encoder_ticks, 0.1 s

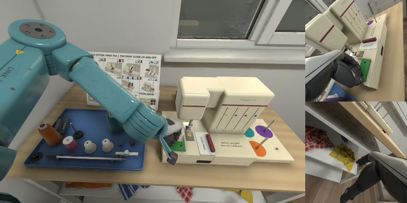R joints -23 38 1 114 20 -43 20, 341 -361 678, 0 0 -100, 100 0 0, 96, tips 15 -12 123, 21 106 124, 4 106 125. L joints 114 31 -119 134 45 -66 99, 411 69 915, -2 0 -100, -94 33 1, 21, tips 15 -29 125, 24 -65 125, 6 -65 125. Torso joints 271. Base. Head 22 42. Camera 160 32 1333, 69 28 -67, 38 -93 0
1783,2477,2062,3349,2279,1560,2279,96,15,-12,123,21,106,124,4,106,125,3345,2395,698,3576,2561,1294,3177,21,15,-29,125,24,-65,125,6,-65,125,271,0,0,2048,2299,2524

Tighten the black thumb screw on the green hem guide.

1783,2477,2062,3349,2279,1559,2279,96,15,-12,123,21,106,124,4,106,125,3308,2286,753,3543,2648,1061,3452,22,15,-29,124,24,-65,125,6,-65,125,271,0,0,2048,2299,2524
